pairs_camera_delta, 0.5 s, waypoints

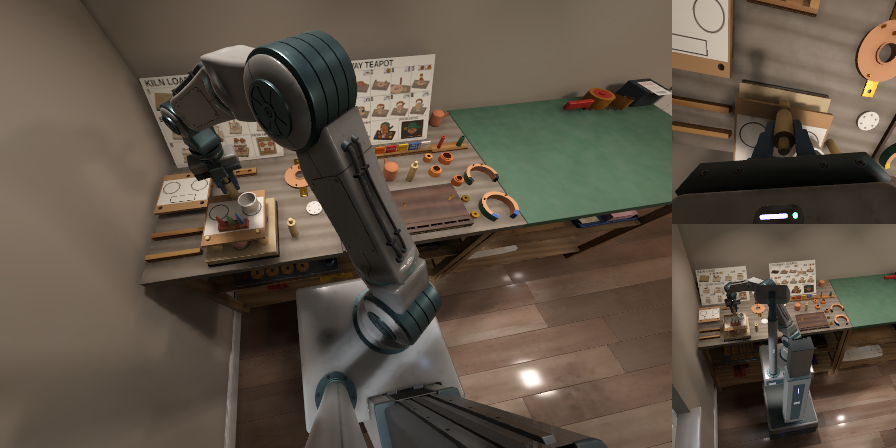R -308 -107 651, -1 52 86, 91 -36 22, 25. Base. Camera 1493, 0 -52 -86

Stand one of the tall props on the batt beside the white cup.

position x=+0 y=+0 z=+0 rotation rx=-0.1 ry=+0.1 rz=-0.1 grip=+15 | base forward=+0 left=+0 turn_left=+0.0
